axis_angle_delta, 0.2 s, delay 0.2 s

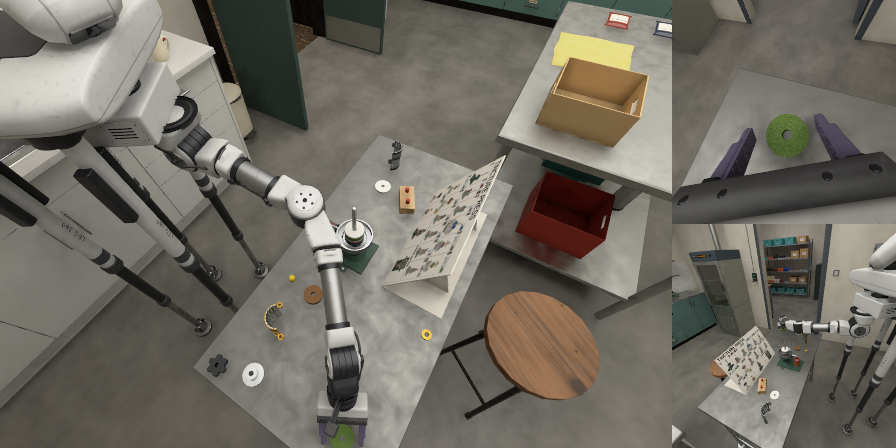R 617 -653 33, -5 -62 -79, -100 6 1, 77. Base. Camera 646 -635 928, -3 54 -84, 100 -2 -5

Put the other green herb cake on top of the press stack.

position: 0.0 0.0 -1.5; rotation: -0.57 -0.37 0.73 0.1
base: 0.0 0.0 0.0
